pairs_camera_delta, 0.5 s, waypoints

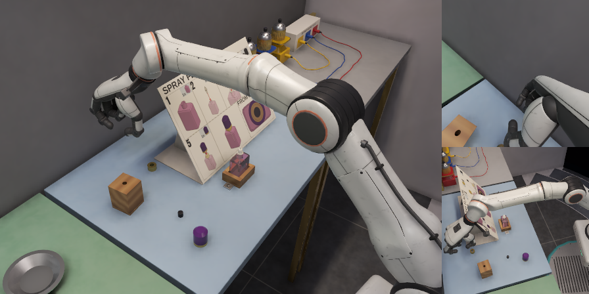R -271 -41 1063, -2 78 63, -89 -30 34, 23, tips 24 35 154, 24 97 156, 9 61 105, -14 58 94, -31 56 84. Camera 800, 2 -78 -63

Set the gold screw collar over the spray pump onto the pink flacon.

position x=+9 y=+33 z=+27 rotation rx=-0.2 ry=+13.0 rz=+2.7 grip=+1 thumb thumb_x=+0 thumb_y=+0 thumb_z=+0 index index_x=+0 index_y=+0 index_z=+0 middle middle_x=+0 middle_y=+0 middle_z=+0 ring ring_x=+0 ring_y=+0 ring_z=-1 little little_x=+0 little_y=+0 little_z=+0
